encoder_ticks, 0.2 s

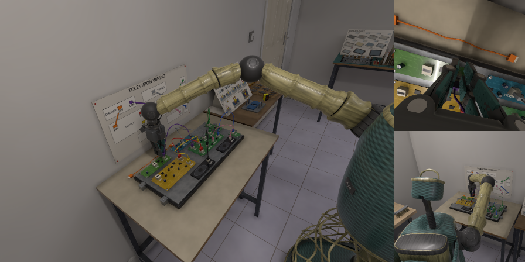R joints 114 18 41 60 133 71 50, 970 -187 74, -1 0 -100, -44 -90 0, 13. Torso joints 517. Base. Camera 584 549 718, 20 -81 -55, -98 -20 -7
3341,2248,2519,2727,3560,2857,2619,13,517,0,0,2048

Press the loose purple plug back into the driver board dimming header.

3341,2247,2519,2726,3561,2857,2619,0,517,0,0,2048
